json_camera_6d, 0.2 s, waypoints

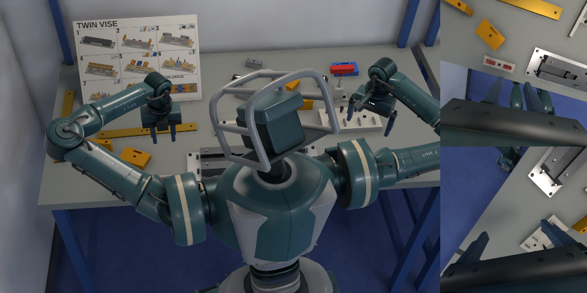R 447 -68 1691, 1 66 75, -84 -40 37, 110. L -165 -25 1651, 1 66 76, 99 -12 9, 43. Base. Camera 1409, -1 -66 -75
{"right": {"position": [0.447, -0.068, 1.691], "rotation": [-0.548, 0.629, -0.552, -0.837, -0.403, 0.371], "gripper": 0.110}, "left": {"position": [-0.165, -0.025, 1.651], "rotation": [-0.153, -0.746, 0.648, 0.988, -0.121, 0.094], "gripper": 0.043}, "base": [0.000, 0.000, 0.000]}

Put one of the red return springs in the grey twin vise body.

{"right": {"position": [0.447, -0.068, 1.690], "rotation": [-0.548, 0.629, -0.552, -0.837, -0.403, 0.371], "gripper": 0.110}, "left": {"position": [-0.183, -0.005, 1.665], "rotation": [-0.161, -0.744, 0.648, 0.987, -0.127, 0.100], "gripper": 0.043}, "base": [0.000, 0.000, 0.000]}
